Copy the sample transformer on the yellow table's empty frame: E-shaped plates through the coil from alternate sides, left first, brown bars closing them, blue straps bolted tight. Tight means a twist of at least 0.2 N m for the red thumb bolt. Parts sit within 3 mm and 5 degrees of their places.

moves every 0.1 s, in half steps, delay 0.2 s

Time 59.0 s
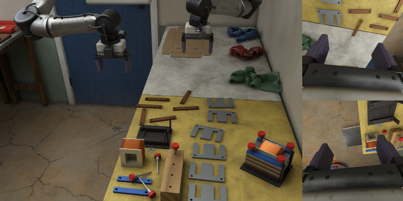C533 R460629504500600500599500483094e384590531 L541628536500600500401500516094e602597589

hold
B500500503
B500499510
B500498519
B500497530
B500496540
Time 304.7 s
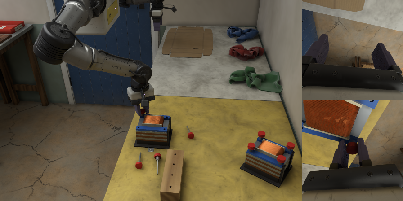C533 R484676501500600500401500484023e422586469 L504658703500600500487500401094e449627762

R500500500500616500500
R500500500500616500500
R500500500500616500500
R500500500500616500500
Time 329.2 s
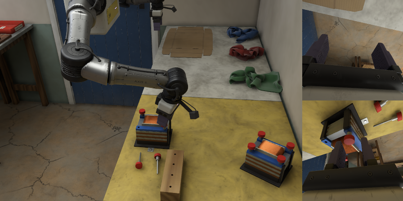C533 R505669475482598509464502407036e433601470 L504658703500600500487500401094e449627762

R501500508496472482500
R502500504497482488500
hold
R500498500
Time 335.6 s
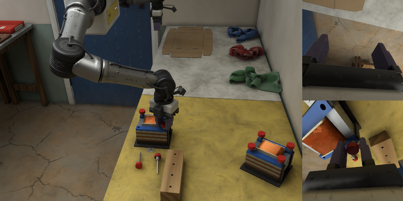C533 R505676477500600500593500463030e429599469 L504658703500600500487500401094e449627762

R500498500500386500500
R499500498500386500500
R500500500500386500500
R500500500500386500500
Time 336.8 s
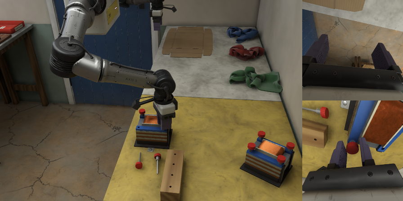C533 R505675477500600500451500587030e429599469 L504658703500600500487500401094e449627762

R500500500500386500500
R500500500500386500500
R500500500499386498500
R500500500499386498500
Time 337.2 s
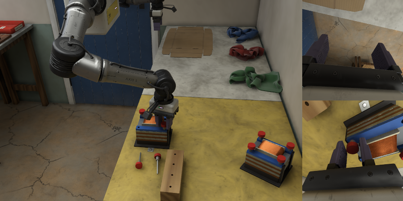C533 R505675477500600500403500524030e430599469 L504658703500600500487500401094e449627762

R500500500500384500500
R500500500500384500500
R500500500500386500500
R500500500500386500500
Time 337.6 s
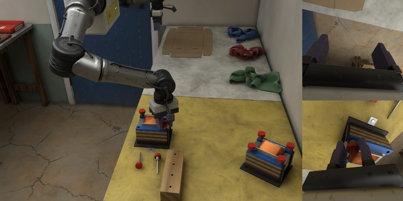C533 R505675477500600500417500445030e430599469 L504658703500600500487500401094e449627762

R500500500500386500500
R500500500500392500500
R500500500500430500500
hold
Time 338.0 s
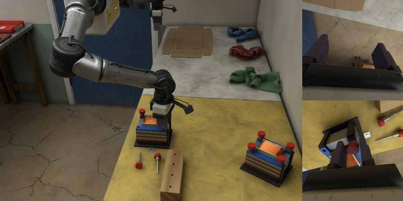C533 R505675477500600500481500402030e430599469 L504658703500600500487500401094e449627762

R500500500500496500500
R500500500500500500470
hold
hold
hold
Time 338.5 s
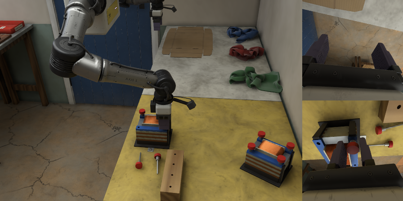C533 R505675477500600500494500400030e430599469 L504658703500600500487500401094e449627762

hold
hold
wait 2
R500500500500546500500
R500500500500590500500
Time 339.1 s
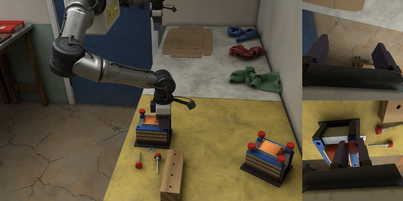C533 R505675477500600500494500400023e430599469 L504658703500600500487500401094e449627762

R500500500500614500500
R500500500500614500500
R500500500500614500500
R500500500500614500500
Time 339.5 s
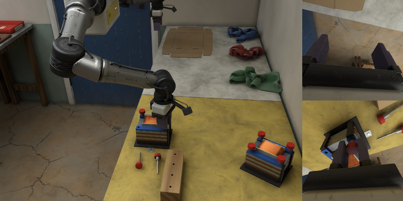C533 R505676477500600500437500422023e429599469 L504658703500600500487500401094e449627762

R500500500500616500500
R500500500500616500500e502494499
R500500500500616500500
R500500500500616500500
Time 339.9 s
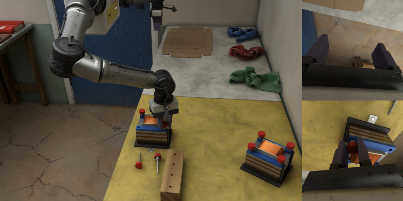C533 R505676477500600500400500493023e429599469 L504658703500600500487500401094e449627762

R500500500500614500500
R500500500500614500500
R500500500500616500500
R500500500500614500500
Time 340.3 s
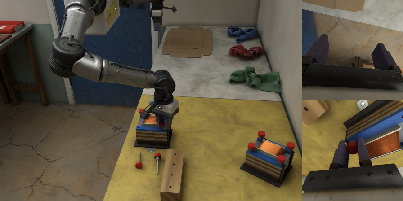C533 R505676477500600500427500568023e430599469 L504658703500600500487500401094e449627762

R500500500500614500500
R500500500500616500500
R500500500500616500500
R500500500500614500500
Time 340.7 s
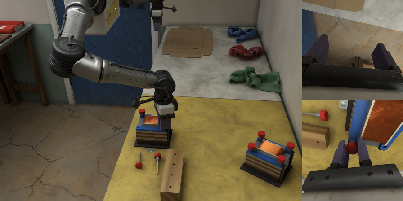C533 R505676477500600500500500600023e429599469 L504658703500600500487500401094e449627762

R500500500500614500500
R500500500500616500500
R500500500500616500500
R500500500500616500500
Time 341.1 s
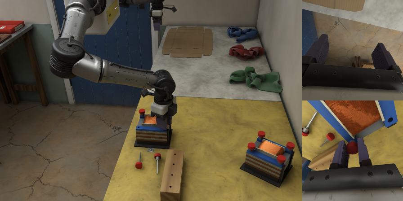C533 R505676477500600500573500569023e429600470 L504658703500600500487500401094e449627762

R500500500500614500500
R500500500500614500500
R500500500500616500500
R500500500500616500510
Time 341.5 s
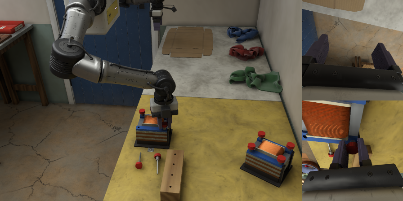C533 R505676477500600500600500494023e429600470 L504658703500600500487500401094e449627762

R500500500500614500507
R500500500500606500500e502494499
R500500500500570500500
hold
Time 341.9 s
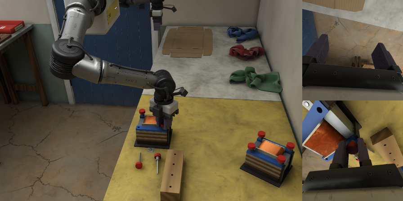C533 R505676477500600500564500423023e429600470 L504658703500600500487500401094e449627762

R500500500500504500500
hold
R500500500
hold
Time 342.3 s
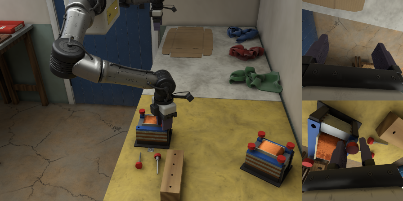C533 R505676477500600500546500411030e429600470 L504658703500600500487500401094e449627762

hold
R500500500500456500500
R500500500500410500500
R500500500500386500500
R500500500500386500500
R500500500500386500500
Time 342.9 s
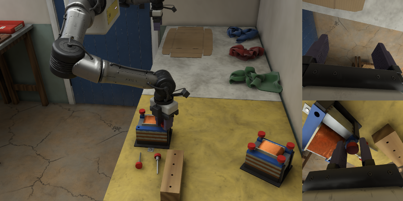C533 R505676477500600500584500445030e429600470 L504658703500600500487500401094e449627762

R500500500500386500500
R500500500500384500500
R500500500500386500500
R500500500500386500500
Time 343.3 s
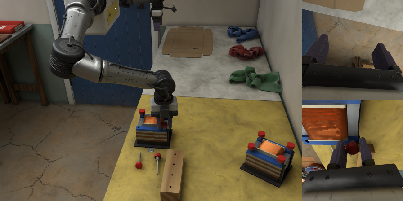C533 R505676477500600500597500524030e429600470 L504658703500600500487500401094e449627762

R500498500500384500500
R500498500500384500500
R500500500500384500500
R500502500500386500500
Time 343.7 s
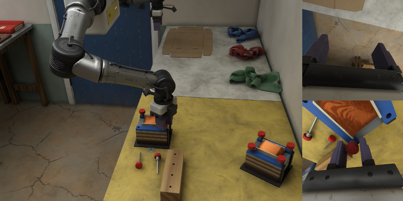C533 R505676477500600500549500587030e429599469 L504658703500600500487500401094e449627762

R500500500500386500500
R500500500500386500500
R500500500500386500500
R500500500500386500500
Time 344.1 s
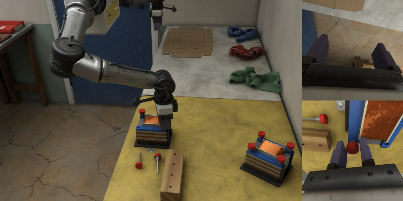C533 R505676477500600500470500595030e429599469 L504658703500600500487500401094e449627762

R500500500500386500500
R500500500500386500500
R500500500500384500500
R500500500499384498500
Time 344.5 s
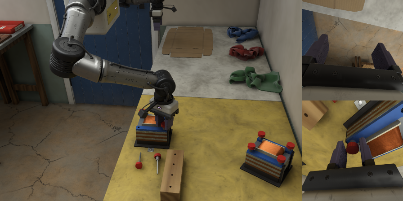C533 R505676477500600501410500543030e430599470 L504658703500600500487500401094e449627762

R500500500499384498500
R500500500500386500500
R500500500500386500500
R500500500500386500500
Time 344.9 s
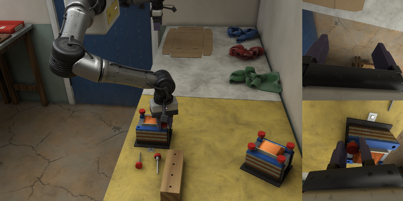C533 R505676477500600500407500463030e430599469 L504658703500600500487500401094e449627762

R500500500500384500500
R500500500500384500500
R500500500500394500500
R500500500499432498500
